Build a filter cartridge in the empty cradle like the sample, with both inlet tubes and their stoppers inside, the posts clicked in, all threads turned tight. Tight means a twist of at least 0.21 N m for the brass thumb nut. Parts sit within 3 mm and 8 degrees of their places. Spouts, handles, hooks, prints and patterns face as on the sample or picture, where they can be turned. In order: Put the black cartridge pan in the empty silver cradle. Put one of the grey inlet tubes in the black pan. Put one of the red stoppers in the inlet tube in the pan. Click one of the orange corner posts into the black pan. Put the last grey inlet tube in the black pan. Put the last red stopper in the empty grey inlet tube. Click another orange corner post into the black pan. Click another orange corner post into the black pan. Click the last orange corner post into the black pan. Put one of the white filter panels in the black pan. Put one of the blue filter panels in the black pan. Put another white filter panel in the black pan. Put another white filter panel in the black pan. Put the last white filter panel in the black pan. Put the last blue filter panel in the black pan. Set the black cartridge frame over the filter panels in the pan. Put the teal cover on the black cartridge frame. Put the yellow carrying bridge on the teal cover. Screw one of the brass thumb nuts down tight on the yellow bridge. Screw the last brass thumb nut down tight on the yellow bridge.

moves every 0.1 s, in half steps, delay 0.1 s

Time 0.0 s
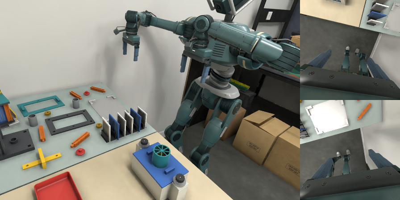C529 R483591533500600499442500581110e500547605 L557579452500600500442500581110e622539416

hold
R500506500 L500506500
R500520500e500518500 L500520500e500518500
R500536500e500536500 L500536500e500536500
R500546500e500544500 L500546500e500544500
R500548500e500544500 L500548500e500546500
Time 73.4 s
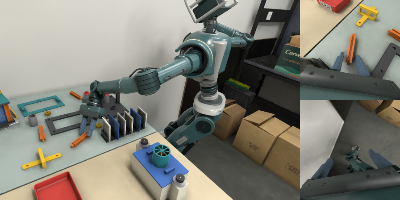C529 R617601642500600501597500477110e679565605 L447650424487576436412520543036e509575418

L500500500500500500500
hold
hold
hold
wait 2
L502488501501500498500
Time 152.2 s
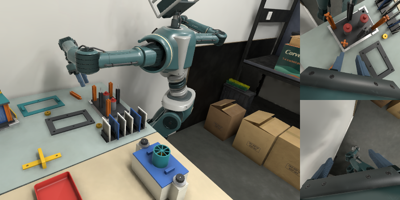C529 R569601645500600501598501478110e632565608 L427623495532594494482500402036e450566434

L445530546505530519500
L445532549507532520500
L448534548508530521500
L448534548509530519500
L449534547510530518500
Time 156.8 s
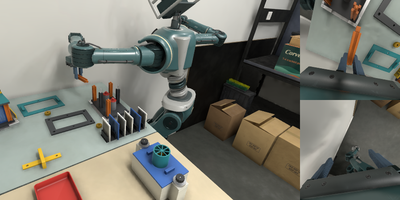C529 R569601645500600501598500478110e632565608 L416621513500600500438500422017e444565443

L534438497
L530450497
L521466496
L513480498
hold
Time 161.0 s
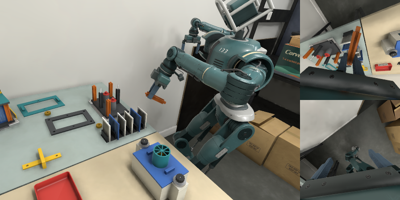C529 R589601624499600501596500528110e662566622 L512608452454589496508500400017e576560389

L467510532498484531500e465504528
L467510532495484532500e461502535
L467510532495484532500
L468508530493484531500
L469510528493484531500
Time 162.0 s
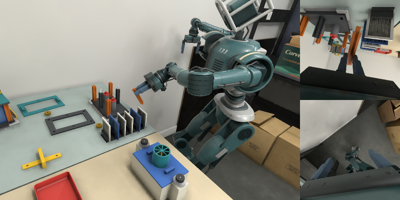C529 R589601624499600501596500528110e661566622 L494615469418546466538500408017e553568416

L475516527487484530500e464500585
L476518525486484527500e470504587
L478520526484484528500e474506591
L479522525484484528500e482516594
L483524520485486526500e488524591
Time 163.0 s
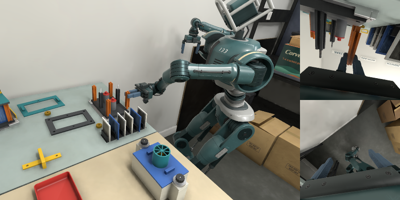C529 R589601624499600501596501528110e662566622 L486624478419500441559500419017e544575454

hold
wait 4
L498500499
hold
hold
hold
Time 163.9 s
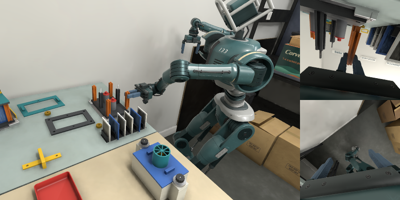C529 R589601624499600501596500528110e661566622 L486624478419500442558500419017e544575454

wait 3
L494500499500498500500
L489502496500496500500e500496512
L492504498e501490514
L496504500e500496512
L500506500e500498507
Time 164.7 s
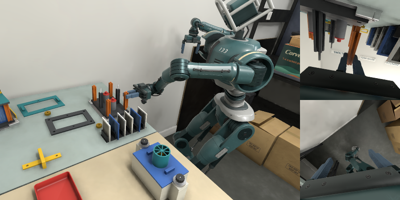C529 R589601624499600501596500528110e662566622 L484624478420500440560500420017e544574457

hold
L500504500
L500506500
L500506500
L500506500
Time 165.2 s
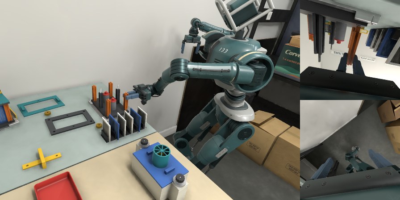C529 R589601624499600501596500528110e662566622 L484626477420500440560500420017e545575457

L500506500
L500506500
L500506500
L500504500500500500500
hold
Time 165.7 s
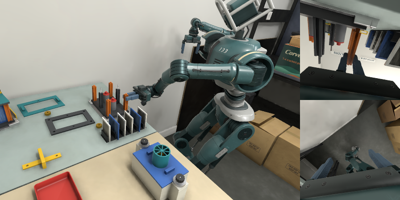C529 R589601624499600501596500528110e662566622 L484627477420500440560500420017e545576457

hold
L500506500
L500512500
L500516500
L500516500
L502520501
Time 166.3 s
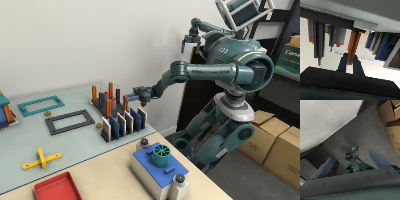C529 R589601624499600501596501528110e662566622 L484629478420499440560500420017e545578458

L500526500
hold
hold
hold
L500514500
L500504500
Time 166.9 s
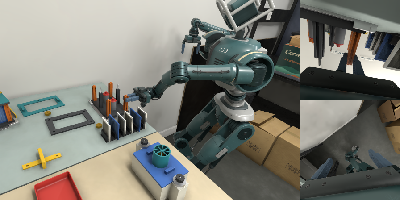C529 R589601624499600501596501528110e662566622 L484629477420498440560501420017e545578459

L500502500
L502502501501500498513
hold
hold
hold
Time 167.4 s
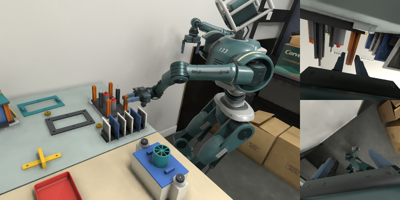C529 R589601624499600501596501528110e662566622 L484629478420499440560500420030e545578458

hold
hold
L500484500
L500470500501502498500
L500462500502504497500
L497460501503506495500
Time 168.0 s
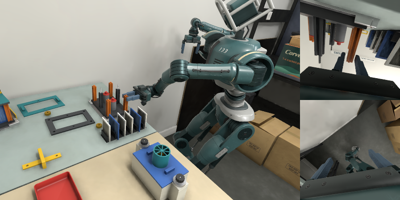C529 R589601624499600501596500528110e662566622 L484625478419500441559500419030e544573456

L497466501507512488500
L499474502510520483500
L502482501512524479500
L504486498513526478500
L505488496511526477500
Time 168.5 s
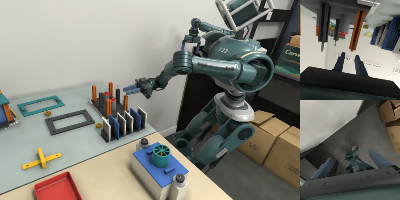C529 R589601624499600501596500528110e662566622 L484618478412517455545500411030e545559443

L506490494510526476500
L510494492508526475500
L512496491508526475492e527458435
L512498491506526474500e530458441
L513500489504528474500
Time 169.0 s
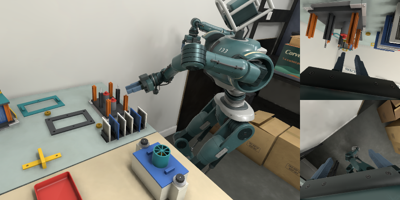C529 R589601624499600501596501528110e662566622 L487616476411542480521500402025e552548425

L514502488504526474500
L515502486504526474500e537486438
L515502486502526473500e536496440
L515504486497526473500e533502445
L515504486497528473500e532500454
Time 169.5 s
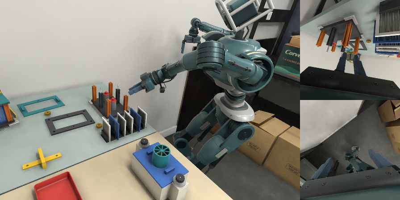C529 R589601624499600501596500528110e661566622 L491616472423563503496500400022e562544409

L518506485497528473500e530500462
L518506485495526474500e524500470
L517506482492526474500e519504476
L517506482492526474500e514506480
L519508483492528474500e510504487
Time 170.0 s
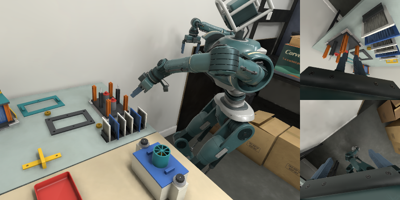C529 R589601624499600501596501528110e661566622 L496617468443581516472499404022e568545401

L521510484489528475500
L520508482488528477500
L518508481486528476500
L519510479486528476500
L520510482485526477500
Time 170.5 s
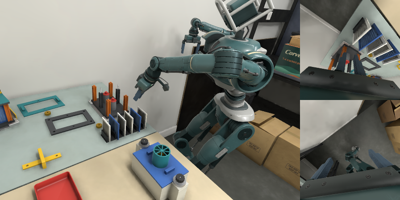C529 R589601624499600501596501528110e661566622 L501620463469593519448500415022e568546400

L519510479483526478500
L518510478482528480500
L517510480482528480500
L514510480482524483500
L513512482481524484500
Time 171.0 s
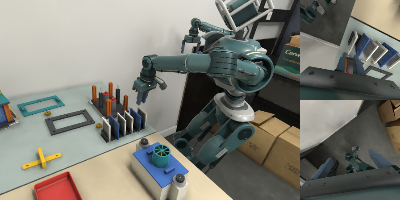C529 R589601624499600501596500528110e661566622 L506622457492599509428500431022e564547404

L510510487486518489500
L505508491491510492500
hold
L501502498498502499500
L500500500
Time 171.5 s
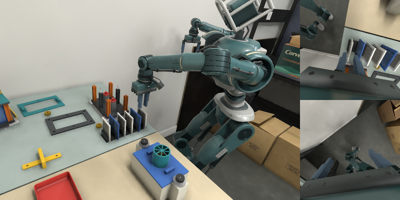C529 R589601624499600501596500528110e661566622 L508624455500600500420500440022e562547407

hold
hold
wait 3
L501512498
L503526499
L503536499
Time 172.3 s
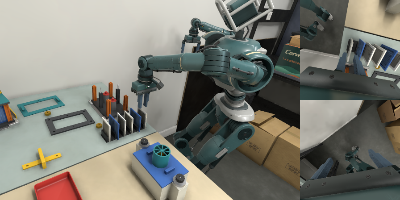C529 R589601624499600501596501528110e661566622 L508626454500600500420500440022e562548407

L501540498
L501536498
L500528500
L500518500499500502500
L500510500
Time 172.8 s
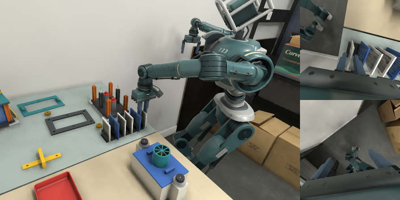C529 R589601624499600501596500528110e661566622 L508635454500600500420500440022e560552407

L500504500
hold
hold
L500500500500500500478
hold
hold
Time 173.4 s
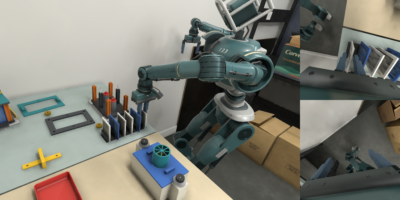C529 R589601624499600501596500528110e661566622 L508636454499600499420499440016e560553407

hold
hold
hold
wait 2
L500490500
L500482500
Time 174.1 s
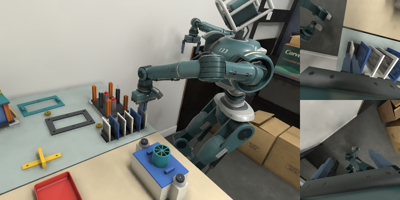C529 R589601624499600501596500528110e661566622 L508636454500600499420499440004e560552407

L500474500e505484499
L500468500e507478500
L496458502
L493450508
L482438515
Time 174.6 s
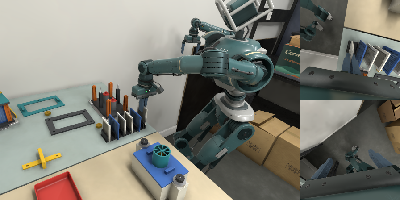C529 R589601624499600501596500528110e661566622 L507627455499600499420499440004e562547408

L471426525
L464426534
L454430543
L448438548
L445446554
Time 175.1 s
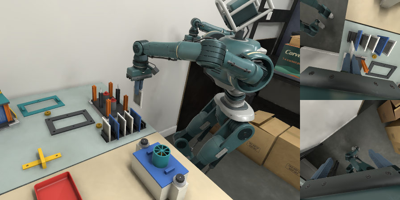C529 R589601624499600501596500528110e661566622 L498607463500600499420500440004e556542420

L445456558500500500500
L443470561
L446492563
L454512559
L468528546
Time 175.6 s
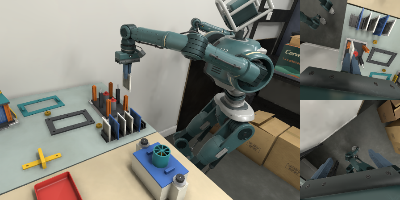C529 R589601624499600501596500528110e661566622 L483600480500600500420500440004e548547445

L481536535
L491530520
L495520509
L498512503
L500504500
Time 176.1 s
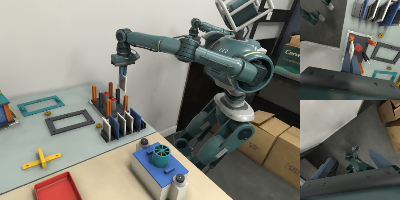C529 R589601624499600501596500528110e661566622 L479607487500600500420500440004e546552452

hold
hold
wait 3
L502506501503500499500
L502512501
L500510500
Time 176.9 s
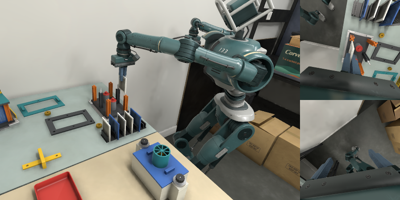C529 R589601624499600501596501528110e661566622 L480608487500600501420500440004e546552450

L500506500
L499504502
L500504500
L500506500
L500508500
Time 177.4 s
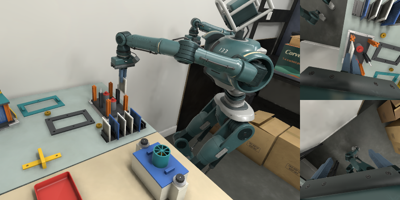C529 R589601624499600501596500528110e661566622 L480609487500600501420500440004e546553450

L500508500
L500506500
L500504500
hold
hold
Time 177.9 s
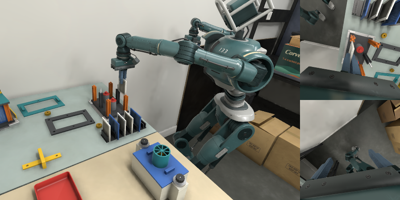C529 R589601624499600501596500528110e661566622 L479611487500600501420500440004e546554450

hold
L500514500
L500528500
L500540500
L500546500
L502552501
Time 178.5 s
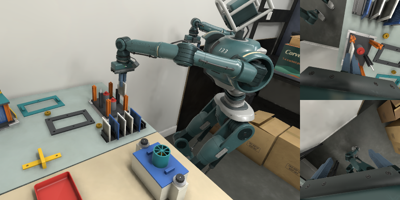C529 R589601624499600501596500528110e661566622 L479618487500600501420500440004e545558450

L500554500
L500550500
L500542500e501514503
L500530500
L500520500
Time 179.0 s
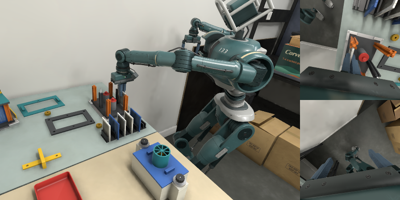C529 R589601624499600501596500528110e661566622 L479631487500600501420500440004e544563450

L500512500
L500510500
hold
hold
L500506500
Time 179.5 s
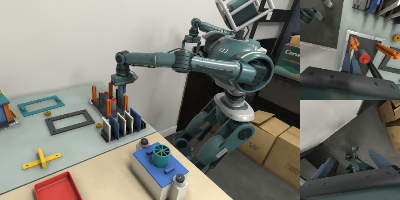C529 R589601624499600501596501528110e662566622 L479632487500600500420500440004e544564451

L500502500
hold
L500502500502498501513
hold
L501500498
hold
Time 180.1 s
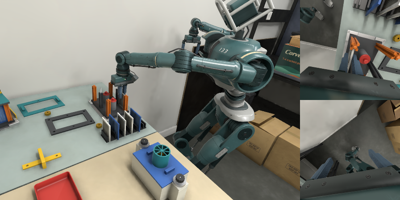C529 R589601624499600501596500528110e662566622 L479632487500600501420500439017e544563450

L500498500
hold
hold
hold
L500488500
L500472500
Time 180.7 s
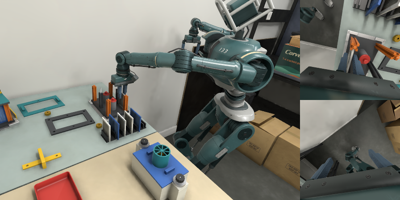C529 R589601624499600501596500528110e662566622 L480632487499600501420500439017e544563450

L503458495
L506450490
L515452471
L526456452498502499505
L533470436
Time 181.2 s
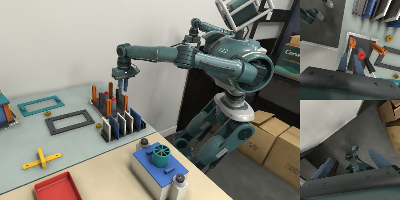C529 R589601624499600501596500528110e661566622 L482620483499600501420500440017e547553441

L541488427
L544502421
L542510420
L542518425
L537520434e533492440
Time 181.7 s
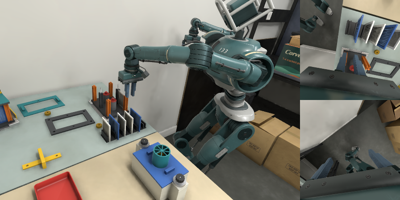C529 R589601624499600501596500528110e662566622 L493619462500600500420500440022e555548417

L532522442
L525522454
L517518471
L510512483
L502506492
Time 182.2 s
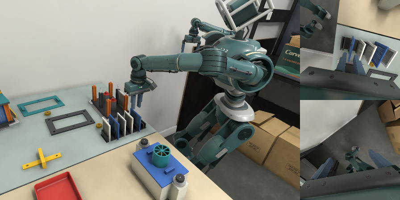C529 R589601624499600501596501528110e661566622 L500624450500600500420500440022e561549408

L501502498
hold
hold
hold
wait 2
L498512499
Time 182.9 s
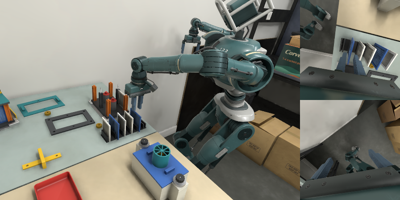C529 R589601624499600501596500528110e661566622 L501625449500600500420500440022e561549408

L498524499497502501500
L498534499
L498538499
L499534497
L500526500
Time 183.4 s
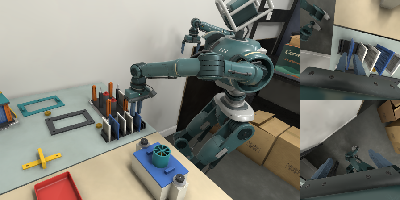C529 R589601624499600501596500528110e661566622 L500633449500600499419499441022e559553409

L500518500
L498510499
hold
hold
L502500501500500500478
